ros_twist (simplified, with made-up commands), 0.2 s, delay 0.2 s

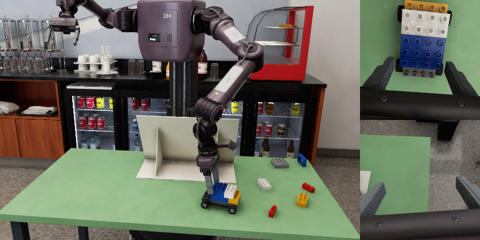R 346 -394 545, 60 28 -75, 46 -89 4, 110. L 453 387 75, -3 18 -98, 99 12 -1, 78. Base. Camera 1428 721 633, -86 -42 -29, -44 90 1

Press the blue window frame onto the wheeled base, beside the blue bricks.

right_twist: {linear: {x: 0.000, y: 0.000, z: 0.000}, angular: {x: 0.00, y: 0.00, z: 0.00}}
right_gripper: {position: 0.110}
left_twist: {linear: {x: -0.092, y: 0.150, z: 0.111}, angular: {x: 0.10, y: 0.01, z: 0.13}}
left_gripper: {position: 0.083}
cmd_vel: {linear: {x: 0.000, y: 0.000}, angular: {z: 0.00}}
